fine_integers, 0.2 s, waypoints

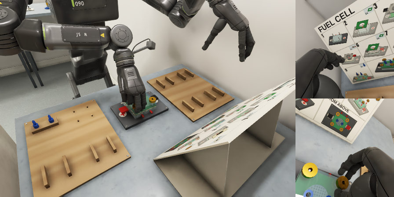R 518 -32 59, 0 0 -100, 98 -19 0, 25, tips 15 26 124, 25 66 125, 5 65 125, -10 42 56, -22 41 51. L 618 225 234, 0 -1 -100, -94 -33 0, 96, tips 15 12 123, 21 -106 124, 4 -106 125, -13 -107 122, -28 -105 102. Base. Camera 889 -250 446, -63 45 -64, 56 83 3
51783,-3217,5890,-24202,-20000,29,2481,1524,2585,12392,2451,6604,12548,506,6527,12501,-1019,4179,5626,-2188,4121,5112,61844,22471,23433,25614,-18087,23,9600,1510,1200,12308,2141,-10598,12413,386,-10607,12493,-1307,-10706,12159,-2797,-10454,10211,0,0,0

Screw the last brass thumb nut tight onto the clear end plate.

51671,-3382,5890,-14014,-28017,-2,2576,1538,2612,12393,2452,6627,12550,606,6781,12486,-1019,4079,5826,-2093,3988,5234,61825,22483,23466,25533,-18182,-21,9600,1520,1172,12320,2134,-10597,12425,393,-10633,12585,-1297,-10618,12154,-2821,-10493,10211,-14,-18,-10
